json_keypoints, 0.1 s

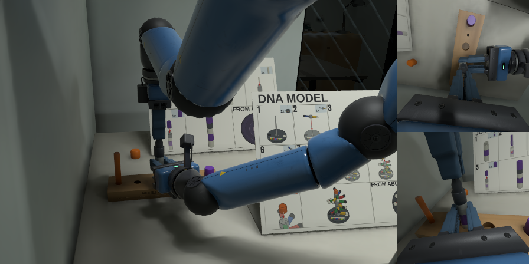R 647 59 71, 99 -9 -14, -9 -100 0, 20. L 649 59 153, 0 0 -100, -93 36 0, 8. Base. Camera -87 426 469, 78 -51 -36, -54 -84 2
{"right": {"points": [528.9, 69.2, 87.6, 649.0, 79.1, 71.0, 645.5, 38.7, 71.0]}, "left": {"points": [648.9, 59.1, 272.6, 635.9, 64.2, 152.6, 662.1, 54.0, 152.6]}, "base": [0.0, 0.0, 0.000]}

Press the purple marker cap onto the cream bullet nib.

{"right": {"points": [528.9, 69.2, 87.3, 648.6, 74.1, 70.7, 645.9, 43.6, 70.7]}, "left": {"points": [649.1, 59.1, 272.4, 625.7, 68.3, 152.4, 672.6, 50.0, 152.4]}, "base": [0.0, -0.1, 0.000]}
